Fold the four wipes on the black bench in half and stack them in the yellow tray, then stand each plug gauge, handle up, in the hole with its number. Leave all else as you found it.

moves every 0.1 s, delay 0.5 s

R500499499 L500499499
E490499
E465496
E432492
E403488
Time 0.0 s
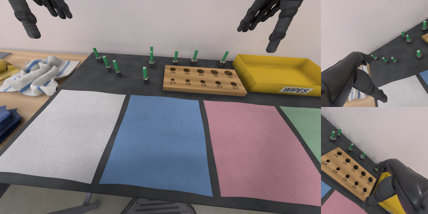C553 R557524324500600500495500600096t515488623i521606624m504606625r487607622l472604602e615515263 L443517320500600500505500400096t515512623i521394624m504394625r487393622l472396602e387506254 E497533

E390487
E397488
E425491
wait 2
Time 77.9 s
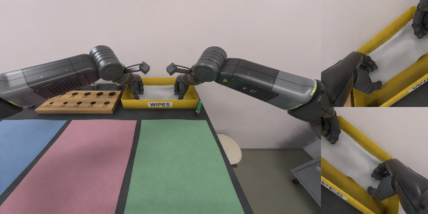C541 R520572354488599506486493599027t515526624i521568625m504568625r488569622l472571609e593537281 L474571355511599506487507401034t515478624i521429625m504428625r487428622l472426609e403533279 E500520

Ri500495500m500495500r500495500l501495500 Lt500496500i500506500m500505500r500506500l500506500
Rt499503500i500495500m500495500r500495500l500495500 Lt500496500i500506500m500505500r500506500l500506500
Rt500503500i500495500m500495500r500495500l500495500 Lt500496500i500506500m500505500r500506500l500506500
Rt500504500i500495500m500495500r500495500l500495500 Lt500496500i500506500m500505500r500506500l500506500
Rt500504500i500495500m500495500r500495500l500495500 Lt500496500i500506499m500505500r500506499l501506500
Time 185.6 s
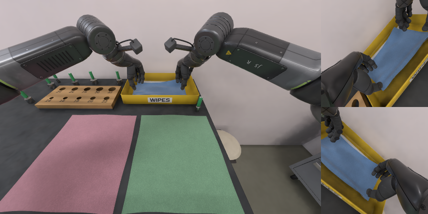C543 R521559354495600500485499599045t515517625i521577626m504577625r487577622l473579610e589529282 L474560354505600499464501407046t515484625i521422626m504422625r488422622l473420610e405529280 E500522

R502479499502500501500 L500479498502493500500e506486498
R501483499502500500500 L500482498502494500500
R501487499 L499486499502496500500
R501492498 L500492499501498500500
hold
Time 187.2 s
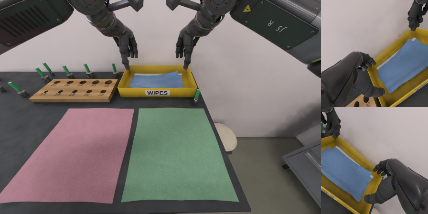C550 R517540356494600506481493598073t515503625i521591626m504591625r487591622l473592608e586520285 L468540354506600507487508401072t515497625i521409626m504409625r488409622l473411609e406517275 E497529

hold
hold
hold
R502499493t500495500i500505500m500505500r500506500l500505498 L502499492t500505500i500496500m500496500r500495500l499493498
R504500485t500492500i500508500m500508500r500508500l499507497 L505500485499500500500t500508500i500492500m500492500r500492500l499491496
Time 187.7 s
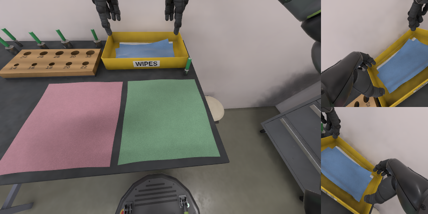C558 R510538359493600506476493597073t515503625i521591626m504591625r487591622l473592608e582518292 L461538355505600508493508401072t515497625i521409626m504409625r488409622l473411609e403515273 E494537

R507500475500500499500 L508500475l499491496
R509500468499500499500m500503500 L511500469499500501500
R510501465 L512501465499500501500
R510501464499499499500e519497489 L513501465498500501500e496494494
R510502465499499498500 L512501466498500501500e495494493
R510501465498500498500 L512501465498500501500e497493494
R510502465 L512502464498500501500e498494495
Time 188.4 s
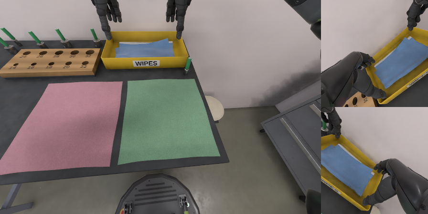C558 R512538353494600506476493597088t515495625i522599626m504598625r487599622l472599605e586518291 L463538349505600507493507401088t515505624i521402626m504402625r488402622l473405607e401514271 E494537

R510501465498500499500 L512501465498500501500
R510502465 L512502465
R510501465499499498500 L512501466499500501500
R509501465499500498500 L512501466498500502500
R509502464498500498500 L512502465
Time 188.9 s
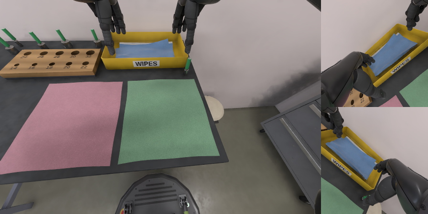C558 R517540335496600504476495597089t515495625i521599626m504599625r487599622l472599605e597517285 L470540331503600505493505400088t515505624i521401626m504401625r488401622l473404606e398512267 E494537

R510502465 L512502465498500501500e504491497
R510503466 L511503465e504490496
R508509471499500499500 L509509471499500501500
R506517476 L507517477499500501500
R504523480 L505523481
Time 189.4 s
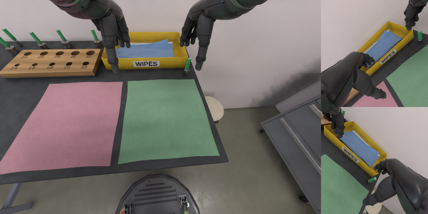C558 R522541320498600503475497597089t515495625i521599626m504599625r487599622l472599605e603517281 L475541316501600502493502400088t515505624i521401626m504401625r488401622l473404606e398509266 E494537

R504523481 L505524481498500500500
R504523480 L505523480
R505523479e509507494 L505523480
R504523480e509507495 L504523481
R504522482e508506495 L504522482499500500500
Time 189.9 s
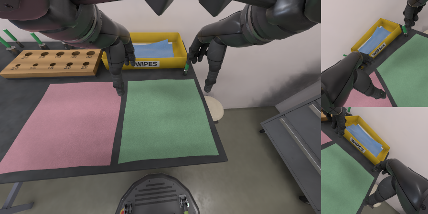C558 R526547306499600501476498597089t515495625i521599626m504599625r487599622l472599605e608518277 L479546303500600501493501400088t515505624i521401626m504401625r488401622l473404606e399506265 E494537

R502518488500499500500e506508498 L502517488
R501512494 L501512494
R500509498 L500510498
R499508500 L500508500
R499508499 L500508499
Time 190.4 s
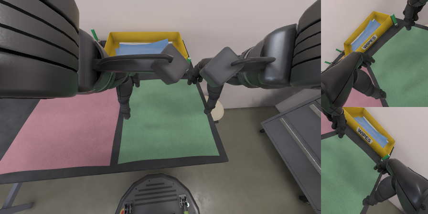C558 R528558297499600501476499597089t515495625i521599626m504599625r487599622l472599605e613521274 L482558293500600500493500400088t515505624i521401626m504401625r488401622l473404606e400508267 E494537

R500508499 L499508499
R500506499 L499506499
R500504499 L499504499
R499502499 L500502499
R499501499 Le499498499
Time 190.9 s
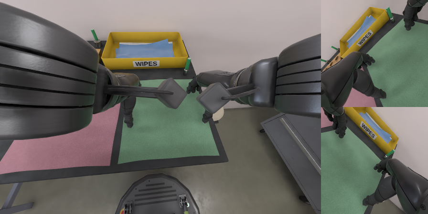C558 R529564295499600501475499597089t515495625i521599626m504599625r487599622l472599605e614524273 L482564291500600499493499400088t515505624i521401626m504401625r488401622l473404606e401510269 E494537

R499501499 L500501499
R500501499 L499501499
R500501499 L499501499
hold
hold
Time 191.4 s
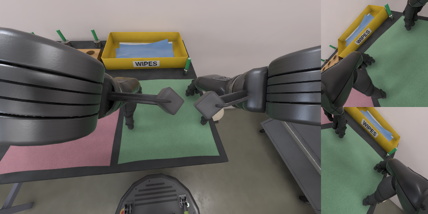C558 R529567295499600501475499597089t515495625i521599626m504599625r487599622l472599605e614526274 L482567291500600499493499400088t515505624i521401626m504401625r488401622l473404606e401512270 E494537

Rt500501500i500499500m500497500r500498500l500498501 Lt500498500i500502500m500503500r500502500l500503502
Rt500507500i500493500m500492500r500492500l501493503 Lt500492500i500508500m500509500r500508500l500509503
Rt500511500i500489500m500488500r500489500l501490504 L500500499t500489500i500511500m500513501r500511500l500511502
Rt500511500i500490500m500488500r500489500l501490503 Lt500489500i500510500m500513501r500511500l500510501
Rt500511500i500490500m500488500r500489500l500490501 Lt500490500i500510500m500512500r500512500
Rt500511500i500490500m500488500r500489500l500490500 Lt500490500i500511500m500498500r500511500l500505500
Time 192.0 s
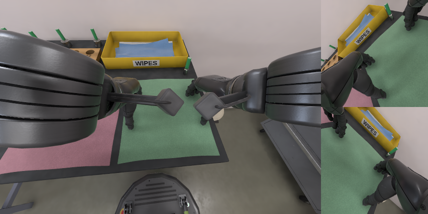C558 R529567295499600501475499597089t515495625i521599626m504598625r487599622l472599605e614526274 L482567291500600499493499400088t515505624i521401626m504401625r488401622l473404606e401511270 E494537

Rt500512500i500491500m500495500r500495500l500496500 Lt500500499i500499500m500500499r500502500l500498500
Rt500512500i500496500m500495500r500496500l500497500 Lt500496500i500501500m500504500r500501500l499500500
Rt500503500i500498499r500495500l500495500 Lt500498500i500505500m500506500r500502500l500503500
Rt500507500i499496499m500496499r500493500l500493500 Lt500496500m500510500l500504500
Rt501511499i499493499m500496499 Lt500497500m500505500
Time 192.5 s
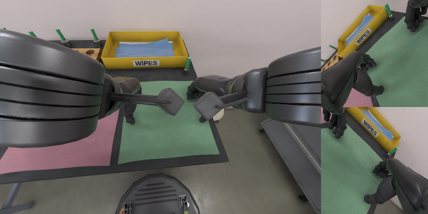C558 R529567295499600501475499597065t515504624i521584626m504584626r487583622l473584609e614526274 L482567291500600500493499400060t515490625i521417626m504412625r488418622l473418609e401511270 E494537

R499500500t501512499m500496499 Lm500505500
Rt501512499i500495500m500496500r500497500l500497500 Lt500499500i500502499m499500500r500503500l500502500
Rt500511499i500495500m500495500r500496500l500496500 Lt500495499i500505499m500501500l500503500
Rt500508500r500495500l500495500 Lt500499500i500501500r500501500l500501500
Rt500505500m500497500r500495500l500495500 Lt500496500i500502500m500502500r500502500l500502500
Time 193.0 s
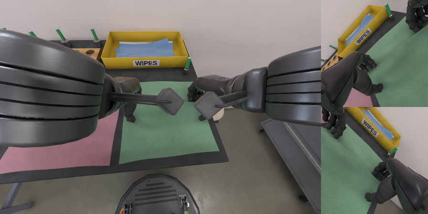C558 R529567295499600501475499597050t515510624i521574625m504576625r487572622l473574609e614526274 L482567291500600499493499400049t515484624i521420626m504420625r488423622l472421609e401511270 E494537

Rm500497500r500495500l500495500 Lt500502500r500498500l500498500
Rt500502500i500499500l500496500 Lt500499500m500501500r500501500l500501500
Rr500498500 Lt500502500m500504500r500498500l500498500
Rt500502500r500498500l500498500
Rm500499500 Li500502500m500505500
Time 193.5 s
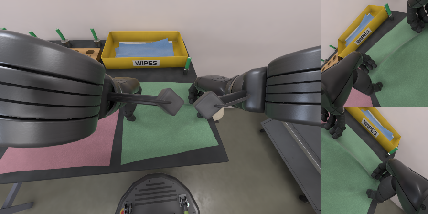C558 R528567295499600501475499597034t515519624i520567625m504570625r487566622l473568609e614526274 L482567291500600499493499400044t515481624i521422625m504420625r488425622l472424609e401511270 E494537

Rt500501500 Li500501500
Lm500504500
Rr500499500 Lm500504500
hold
Rl500499500
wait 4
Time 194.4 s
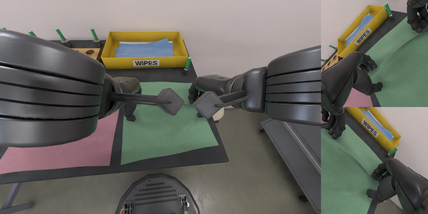C558 R528567295499600501475499597033t515519624i520566625m505567625r487561622l472563609e614526274 L482567291500600499493499400043t515482624i521424625m504424625r488424622l472422609e401511270 E494537

Lm500502500
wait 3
L499498499
L499496498501501499500t500503500i500497500m500499500r500497500l500497500
L500496497
L500497496502500499500m500497500
L500499496t500504500i500496500m500495500r500496500l500496500
L500499496t500502500i500498500m500497500r500498500l500498500
L500499496t500505500i500495500m500494500r500495500l500495500
L500499496t500502500i500498500m500498500r500498500l500499500
L500499496t500506500i500494500m500494500r500494500l501495500
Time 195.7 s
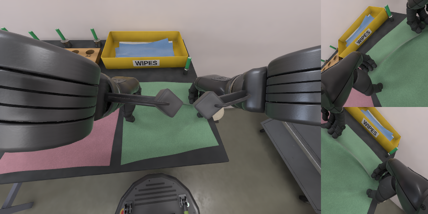C558 R528567295499600501475499597033t515519624i520566625m505567625r487561622l472563609e614526274 L482566291501600500492500400046t515484624i521422625m504424625r488421622l472419609e401511269 E494537

L500499496i500496500l501497500
L500501497l500497500
L500502498
L500503499
L500502499
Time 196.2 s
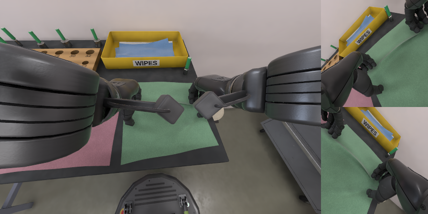C558 R528567295499600501475499597033t515519624i520566625m505567625r487561622l472563609e614526274 L482566289501600501493501400057t515489624i521417625m504417626r488416622l472415609e401510269 E494537

L500502499
hold
hold
L499501499t501496500i500503500m500503500r500502500l500501500
Lt501490500i500509500m500508500r500508500l500506500
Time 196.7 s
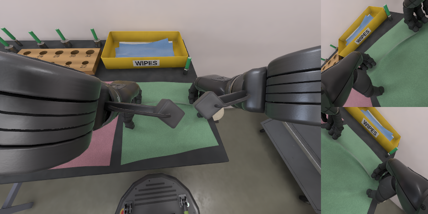C558 R528567295499600501475499597033t515519624i520566625m505567625r487561622l472563609e614526274 L483567288501600501493501400065t515493624i521413625m504413625r487412622l472411609e402510270 E494537

Lt501487500i500512500m500512500r500512500l500509500
Lt500487500i500512500m500512500r500512500l500507499
Lt500489500i500505500m500512500r500505500l500508499
Lt500499500i500505500m500506500r500506500l500503499
Lt500503500m500505500l500504500
Lt501496499m500502499r500507500l500506500
Lt501490499i500504499m500503499
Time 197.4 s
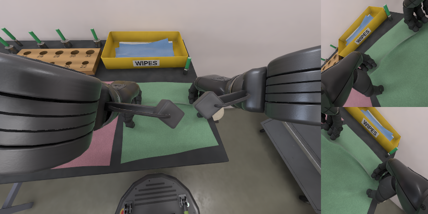C558 R528567295499600501475499597033t515519624i520566625m505567625r487561622l472563609e614526274 L483567289501600501493501400050t515487624i521423625m504420626r488422622l473420610e402511270 E494537

Lt501487498i500505499m500504499l500504500
Lr500502500l500502500
Lt501490499i500504500m500503500r500503500l500503500
Lt500494500i500504500m500504500r500503500l500503500
Lt500496500r500503500l500503500
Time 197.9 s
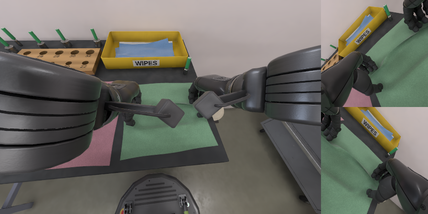C558 R528567295499600501475499597033t515519624i520566625m505567625r487561622l472563609e614526274 L483567289501600501493501400041t515485624i521430625m504427626r488430622l473427609e401511270 E494537

R500500499 Lt500499500i500503500m500504500r500504500l500504500
Lt500501500r500504500l500504500
Lt499507502i500492501m500498501r500492500l500492500
Lr500493499l500492500
Lm501497500r500493499l500492500
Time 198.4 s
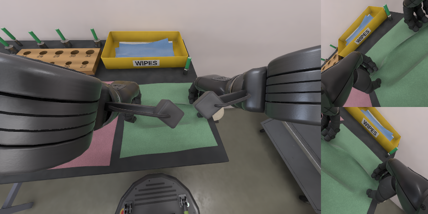C558 R528567295499600501475499597033t515519624i520566625m505567625r487561622l472563609e614526274 L483567289501600501493501400022t516471623i521436625m504431625r488435622l472433609e402511270 E494537

Lt500505500i500497500r500497500
Lt500506500i500498500m501497500
R500499499 L500499499500500500500t500506501i500498500m500499500
Lt500506501
Li500498500m499501500
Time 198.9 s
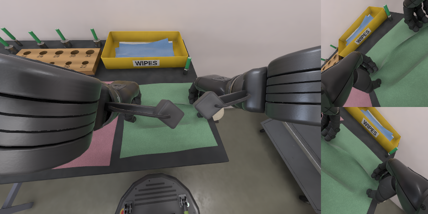C558 R528567295499600501475499597032t515519624i520566625m505567625r487561622l472563609e614526274 L483567289501600502493502400025t515472624i521433625m504432625r488433622l472430609e402511270 E494537

Li500501500
Li500501500
hold
hold
R499500500m499500501l500501500 L499500499501500500500t500501500
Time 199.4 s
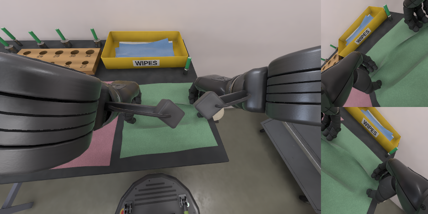C558 R529567295499600501475499597032t515519624i520566625m505567625r487561622l472563609e614526274 L483567288501600501493501400032t515476624i521429625m504429625r487430622l472427609e402510270 E494537

Rt500505500i501499501m499499501r500497500l500497500 Lt500498500i500502500m500502500r500503500l500503500
Rt500507500i501497500m500496500r500494500l500495500 Lt500495500i500505500m500504500r500505500l500505500
Rt500508500i500496500m500495500l500495500 Lm500504500r500505500l500505500
Rt500507500i500495500m500495500r500494500l500494500 Lt500495500i500505500m500504500r500505500l500505500
Rt500508500i500496500m500495500r500494500l500494500 Lt500494500i500505500m500504500r500505500l500506500
Rt500503500i500495500m500495500r500494500l500494500 Lt500493499i500505500m500504500r500505500l501506500
Ri500495500m500494500r500495499l501494500 Lt500492499i500505500m500504500r500505500l501506500
Rt500501499i500495500m500494500 Lt500492499i500505500m500504500r500505500l500506500
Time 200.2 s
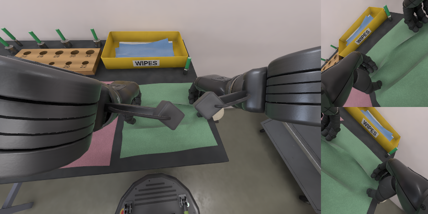C558 R528567295499600501475499597027t515522625i521564625m504564625r487557622l472559609e614526274 L483567288501600502493502400028t515477625i521433625m504433625r487434622l472431609e402510270 E494537

Ri500495500m500494500 L500501500i500505500m500505500r500505500l500505500
Ri500495500m500493499r500499500 Lt500493500i500506500m500505500r500506500l500506500
Ri500495500m500499499 Lt500493499i500506499m500505500r500506500l500506500
Ri500494499 Lt500491499i500506499m500505500r500506500l500506500
Rt500505500i500498499m500498499 Lt500490499i500506499m500505500r500506500l500505500
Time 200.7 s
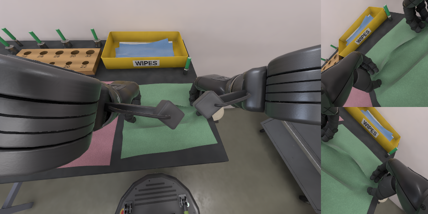C558 R528567295499600501475499597018t515524625i521557625m504557626r487548622l472550610e614526274 L483567288501600502493502400018t515473625i521441625m504439625r487441622l473440609e402511270 E494537

Rt500509499i499497499m500496500 L499501500m500505500
Rt501513498i499497499m501495499 Lt501490499i500504499m500506500
Rt501512497i499495498m501494498 Lt500496499i500502500m500504500
Rt501510497 Lt501492498i500501500m501502499
Ri500494498m500495499 Lt501487496i499504499m501504498
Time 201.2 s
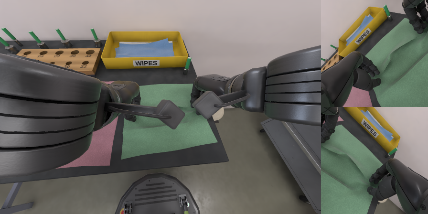C558 R528567295499600502475498597011t515526624i521550625m504554625r487547621l473549610e614526274 L483567288501600502493502400007t514470625i521448625m504446625r487450622l472449610e402510270 E494537

Rt500509498 Lt501485495i499505498m501505497
Rm500497499 Li499505498
Rt500510498i499494498m500496499
hold
hold
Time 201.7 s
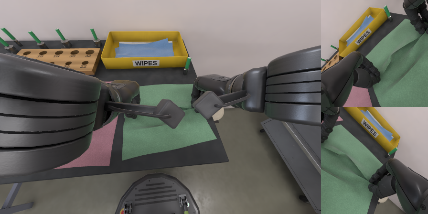C558 R528567295499600501475498597000t516534623i520549625m504550625r487547621l473549610e614526274 L483567289501600502493502400000t515463625i521452625m504448626r487454622l472452610e402510270 E494537

Rt500511497i500493497 Lt502491497
Rm500496498
hold
hold
hold
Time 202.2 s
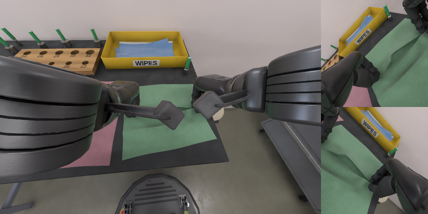C558 R528567295499600501475499597000t516534624i521548625m504548625r487547621l473549610e614526274 L483567289501600502493502400000t514458624i521451625m504452624r487454622l472452610e402511270 E494537

hold
L499500499499500500500m500501500r500499500l500499500
Rt500507498i499498499m501502499r500504501l499504500 Lt501496498i500501499m500497500r500495500l499495500
Rt499500499i500508501m501510500r500511501l497515501 Lt501506500i500491501m500492501r500491500l498486501
Rt499495500i500514501m501514500r500515501l499516501 Lt501512501i500486501m500487501r499480502l500486500
R500500499i500516500m500513500r501510500l501513499 Lt501512501i500486500m500488500r500486501l501487500
Rt500495501i499515500m500511501r500508499 Li500486500m500490501r500492499l502494499
Ri499511500m500508501r500505499 L500500500i500490499m500495500l501496499
Rt500497501i500507500m500506501 Lt500504501i500493500
Rt500493501i500507500m500507500r500504500l500503500 Lt500506501i500498501m500496501r500497500l500497500
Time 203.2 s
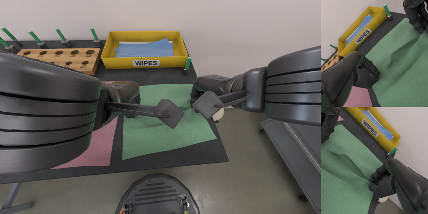C558 R528567295499600501475499597007t515533624i521554625m504556625r487557622l471561610e614526274 L482567288501600501493501400003t515463624i521446625m504445625r487443623l471440610e401511270 E494537

Rt500486500i500506500m500512500r500509500l500509500 Lt500513501i500496501m500491501r500492500l500492500
Rt500482500m500513499r500510500l500510500 Lt500517500i500494500m500490500r500490500l500490500
Rt500483500m500507500r500507500 Lt500517500m500490500
Rt500488500m500501500 Lt500513500m499493500l500497500
Rt500497500m500501500r500499500l500499500 Lt500509500m499495500
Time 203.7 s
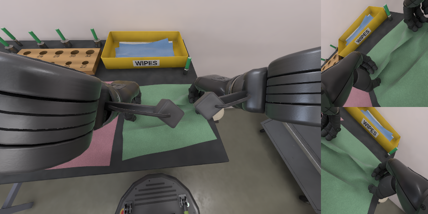C558 R529567295499600501475498597024t515531624i521571625m504569625r488566621l472568609e614526274 L483567289501600501493501400022t515470624i521430625m504435625r487434622l473432609e402511270 E494537

Rt500508500i500498500m500500501r500498500l500498500 Lt500506500
Rt500515499i500496500m500499500 Lt500496500i500501500m501500500r500504500l500504500
Rt501515499i500496500m500498500 Lt500488500i500504500m501503500r500505500l500505500
Ri500497500m500497500r500499500 Lt501484499i500505500m500505500
Ri500498500r500498500l500499500 Lm500504500l500501500
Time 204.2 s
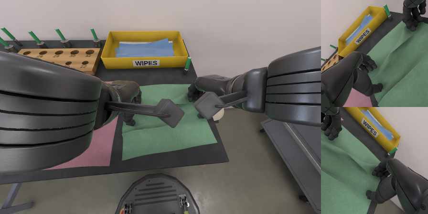C558 R529567295499600501475499597048t515515624i521575625m504579625r488576621l472577609e614526274 L483567289501600501493501400046t515486624i521425625m504424625r487424622l472422609e402511270 E494537

Rt500496501i500502500m500501500r500502500l500502501 Lt501495499i500498500m500499500r500496500l500497501
Rt499485501i500509500m500505500r500509501l500508501 Lt500510500i500490500m500492500r500489500l500491501
Rt499479501i501514500m500508500r500514500l501510501 Lt499518501i500485500m500488500r501487500l501489500
Rt499479500i501513500m500508500l500510499 Lt499517501i500486501m500488501r500489500l500489499
Rt500482500m500504500 Lt499515500i500491500m500491500l500493499
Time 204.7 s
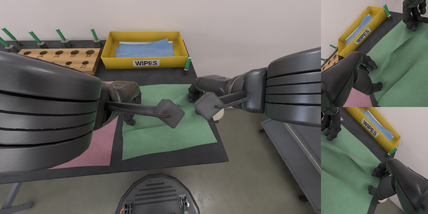C558 R529567295499600502475498597030t516530623i520572625m504578625r488573621l472575609e614526274 L483567288501600501493501400033t515476624i521429625m504426625r487429622l472427609e402511270 E494537

Rt500486500i500504500l500503499 Lt500513500i500498500m500497500r500497500
Rt500489500i500501500 Lt500511500
Ri500499500
Ri500499500
Rt500499500r500499500l500498500 Lt500497500i500501500m500501500r500504500l500504500
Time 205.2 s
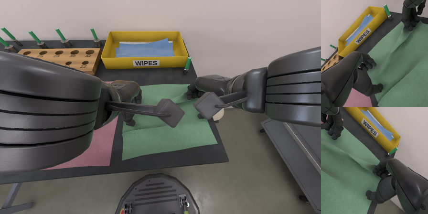C558 R529567295499600501475499597059t515512624i521585625m504586625r488586622l472587610e614526274 L483567289501600501493501400058t515487624i521414626m504414625r487415622l472413609e402511270 E494537

Rt500507500i500497500m500498500r500494500l500494500 Lt500491500i500504500m500502500r500505500
Rt500513500i500495500m500497500 Lt501487500i500505500m500503500l500503500
Rt500514500i500494500l500497500 Lt501487500i500505500l500501500
Ri500495500m500496500r500496500l500497500 Lm500504500r500503500l500503500
Ri500496500m500496500r500495500l500496500 Li500503500m500504500r500504500l500505500
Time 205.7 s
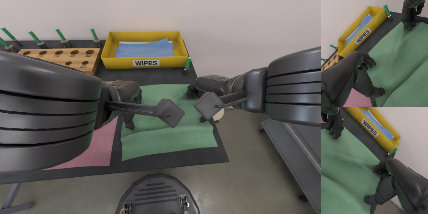C558 R529567295499600501475499597070t515501624i521586625m504587625r488587621l472589609e614526274 L483567289501600501493501400069t515497625i521413625m504413625r488413622l472412609e402511270 E494537

Rm500496500r500495500l500495500 Lt500495500r500505500l500505500
Rt500504500m500497500r500496500l500496500 Lt500496500m500502500r500504500
Rt500503500i500499500r500497500l500497500 Lt500497500m500502500r500503500l500502500
R499500500l500498500 Ll500502500
Rm500499500r500498500l500498500 Lr500501500
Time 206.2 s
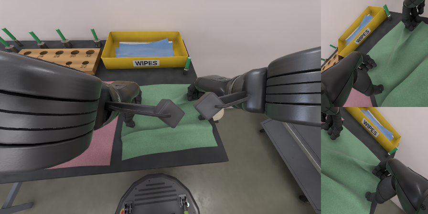C558 R529567295499600501475499597055t515511624i521580625m504582625r488579621l473582609e614526274 L483567288501600501493501400055t515488625i521419625m504417625r488419622l472418609e402511270 E494537

Rt500502500m499500500r500501500l500501500 Lt500498500i500499500m499500500r500499500l500499500
Ri500501500m500501500r500504500l500504500 L499500501m500499500r500497500l500496500
Rt500501500i500504500m500503500r500508500l500508500 L499501502t500499500i500498500m500498500r500494500l500495500
R500500501t500503500i500502500m500501500r500505500l500505500 L499501503t500498500i501500500m500501500r500496500
L499501503t500495500i500502500r500503500l500503500
Ri500499500r500499500l500499500 L499500503t500489499i500505500m500502500r500506500l500505500
R499500501t500504500r500495500l500495500 L499500503t500485499i500506500m500502500
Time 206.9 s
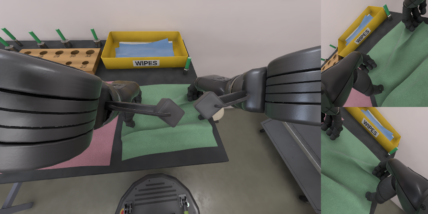C558 R528567295499600501475499597052t515511624i521578625m504579625r488575622l472577609e614526274 L483567289501600501493501400054t515489625i521420625m504420625r488423622l472421609e401511270 E494537

Rt500509500i500497500m500499500l500495500 L499501503m500502500l500502500
Rt501514499i500495500m500498500 L499501503t501489499i500506499m500504500r500504500l500504500
R500500501m500498500 Lt501491499i500506499m500505500r500505500l500505500
Rt501512499i500495500m500496500r500498500l500498500 L500500503t500490498i500505499
Rt501510499i500495500m500495500r500496500l500496500 L500500503t500491499i500504500m500504500r500504500l500504500
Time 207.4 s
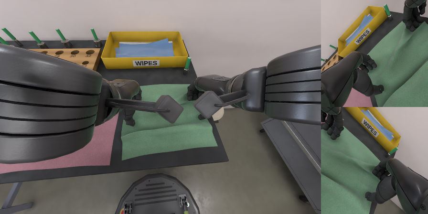C558 R529567295499600501475499597054t515511624i521580625m504580625r488580622l472582609e614526274 L482567290501600501493501400049t515487624i521423626m504421625r488424622l472422609e401511270 E494537

R499500501t500509499i500495500r500495500l500496500 L500500502t500494499i500504500m500504500r500504500l500504500
Rt500509498i500496499m500496499r500495500l500495500 L499500501m500503500r500504500l500504500
Rt500508498i500496499m500496499r500496500l500496500 L499500501t500499500i500502500m500503500r500504500l500504500
Ri500496499m500496499r500497500l500496500 Lt500502501
R500499499t500504500m500497500r500498500 Lt500503501r500502500l500502500
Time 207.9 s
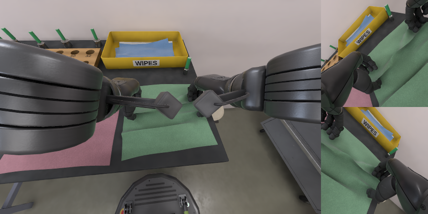C558 R529567295500600501475499597038t515521624i521573625m504576625r488574622l472575609e614526274 L482567292501600501493501400027t515472623i521431624m504428625r488431622l472428609e401512270 E494537

Rt500501500r500498500l500498500 Lr500502500l500502500
Rt500499501i500500501r500498500l500498500 Lt499503501i500499501
Rt500497501m500499501r500497500l500498500 Lt499504501
Rt500496502i500501501
Rm500498500r500498500l501498500 Lm500501501r500501500l501501500
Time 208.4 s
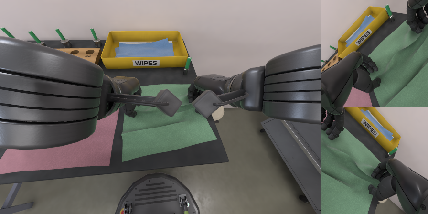C558 R528567296499600501475499597021t516532622i521566624m504570624r488567622l472569609e614526274 L482567292501600501493501400022t516470623i521435625m504431625r488436622l472434609e401512270 E494537

Rr500498500
Ri500499500m500498500r500498500l500497500 Lm500501500
Lt500501500r500501500l500501500
Rr500499500 Lm500501500
Rr500499500 L499499499r500499500l499500500
L500497499i500498500r500496500l500496500
L500494499t500502501i500497500m500499500r500493500l500493500
Rl500499500 L500491499m500499500
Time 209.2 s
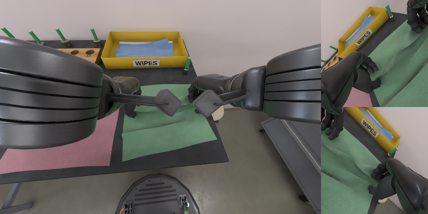C558 R528567296499600501475499597022t516530624i521567625m504567625r488562622l472564609e614526274 L482567292501600501493502400024t515473624i521435625m504432625r488438622l473436609e401512270 E494537

Rm500499500 L499491498t500504500i500496500m500496500r500493500l500493500
Rt499498500 L499494496501500500500t500499500i500499500m500499500r500499500l500498500
L500498495502500500500t500505500i500495500m500495500r500495500l500495500
L500499495t500501500i500499500m500499500r500499500l500499500
L500499495t500506500i500495500m500495500r500494500l500495500
L499499495t500502500i500498500m500498500r500498500l500499500
